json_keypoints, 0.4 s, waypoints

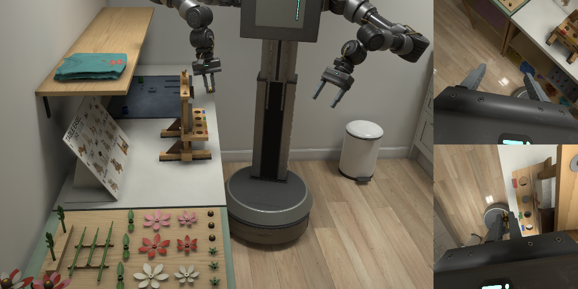R 514 -228 1065, 5 17 -98, 28 -95 -15, 13. L 536 220 1075, 46 -43 -78, -67 -74 1, 82. Base. Camera 2046 124 1734, -84 -18 -51, -21 98 1
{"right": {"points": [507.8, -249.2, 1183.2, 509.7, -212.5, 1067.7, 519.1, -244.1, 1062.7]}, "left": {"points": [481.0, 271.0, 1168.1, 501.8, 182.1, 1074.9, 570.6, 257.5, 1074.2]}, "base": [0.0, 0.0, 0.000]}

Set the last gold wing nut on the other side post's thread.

{"right": {"points": [552.2, -275.3, 1215.6, 544.4, -253.3, 1097.2, 562.2, -272.2, 1095.3]}, "left": {"points": [481.0, 271.1, 1167.6, 501.8, 182.2, 1074.5, 570.6, 257.6, 1073.8]}}
